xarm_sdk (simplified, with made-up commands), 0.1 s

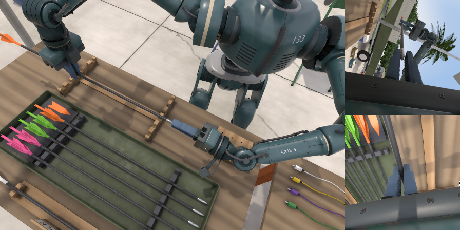R 291 -605 1017, 1 1 -100, -95 31 0, 7. L 406 -250 1022, -30 -95 0, 21 -7 98, 10. Base. Camera 664 -260 1517, -50 -1 -87, -17 98 9
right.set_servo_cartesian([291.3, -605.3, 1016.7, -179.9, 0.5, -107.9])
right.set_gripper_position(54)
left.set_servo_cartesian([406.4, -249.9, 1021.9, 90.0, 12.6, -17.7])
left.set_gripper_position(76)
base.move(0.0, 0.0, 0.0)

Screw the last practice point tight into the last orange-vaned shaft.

right.set_servo_cartesian([291.2, -605.5, 1016.9, -179.9, 0.5, -107.9])
right.set_gripper_position(0)
left.set_servo_cartesian([406.4, -249.9, 1021.9, 90.1, 18.5, -17.7])
left.set_gripper_position(53)
base.move(0.1, 0.1, 0.0)
